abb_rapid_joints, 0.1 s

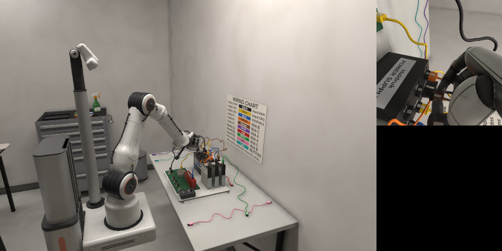R joints -39 22 115 -3 -26 -54, 632 447 180, 84 3 -53, -2 100 3, 7, tips 24 46 155, 25 85 157, 9 64 89, -15 61 79, -31 60 72. Torso joints 485. Base. Camera 33 -931 814, 33 90 -29, 94 -34 -1
MoveAbsJ [-39.4,21.8,114.9,-2.8,-26.4,-54.0], vmax, fine, tool0;
g_MoveTo 6.6;
Set_thumb [24.3,46.4,154.7];
Set_index [25.4,84.6,156.7];
Set_middle [8.9,63.9,89.5];
Set_ring [-14.7,61.2,79.2];
Set_little [-31.4,59.9,71.9];
Set_torso [484.6];
Set_base [0.0,0.0,0.0];

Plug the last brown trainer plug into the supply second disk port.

MoveAbsJ [-39.4,23.4,114.3,-3.7,-27.6,-52.1], vmax, fine, tool0;
g_MoveTo 0.0;
Set_thumb [26.4,64.2,146.3];
Set_index [28.3,68.6,148.2];
Set_middle [8.9,63.5,89.7];
Set_ring [-14.7,61.0,79.3];
Set_little [-30.7,59.8,71.9];
Set_base [-0.1,-0.2,0.0];
